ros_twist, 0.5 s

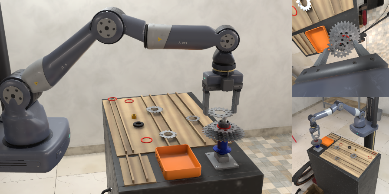R 693 -41 186, -2 0 -100, 98 21 -1, 81. Base. Camera 508 -1065 624, -4 93 -36, 100 4 -1

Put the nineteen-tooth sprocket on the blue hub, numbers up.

twist: {linear: {x: 0.027, y: 0.006, z: -0.042}, angular: {x: 0.00, y: 0.00, z: 0.00}}
gripper: {position: 0.071}
cmd_vel: {linear: {x: 0.000, y: 0.000}, angular: {z: 0.000}}
